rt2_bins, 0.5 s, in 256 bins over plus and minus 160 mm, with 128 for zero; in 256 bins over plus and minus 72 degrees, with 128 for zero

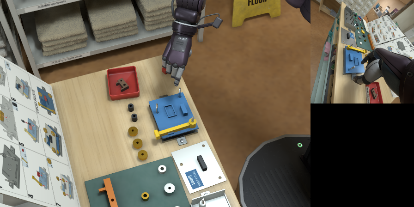R 460 -180 948, 8 1 -100, 61 79 6, 26, tips 13 13 104, 13 67 105, 5 36 62, -8 34 55, -18 33 49. Base. Camera 766 552 1923, -18 -56 -81, -94 34 -3

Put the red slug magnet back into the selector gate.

0 125 59 110 128 135 83 168 128 123 128 128 131 128 128 128 129 128 128 129 128 128 129 128 128 128
